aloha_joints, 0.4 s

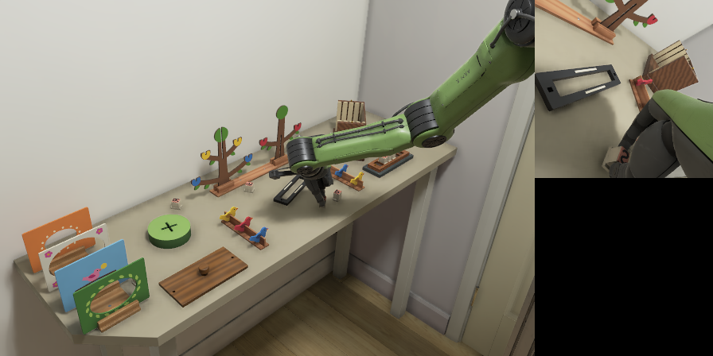R joints 5 34 67 -100 94, 292 -515 35, -32 12 -94, -38 -93 1, 6, tips 15 31 124, 16 61 125, 7 44 65, -10 41 57. Torso joints 831. Base. Camera 707 549 818, -20 -82 -54, -97 23 2
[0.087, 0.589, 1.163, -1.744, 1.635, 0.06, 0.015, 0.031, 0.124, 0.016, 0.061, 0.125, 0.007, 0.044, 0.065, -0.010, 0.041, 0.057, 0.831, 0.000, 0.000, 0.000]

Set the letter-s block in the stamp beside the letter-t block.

[-0.021, 0.667, 1.347, -1.806, 1.637, 0.00, 0.017, 0.045, 0.119, 0.018, 0.047, 0.120, 0.007, 0.045, 0.063, -0.010, 0.043, 0.056, 0.831, 0.000, 0.000, 0.000]
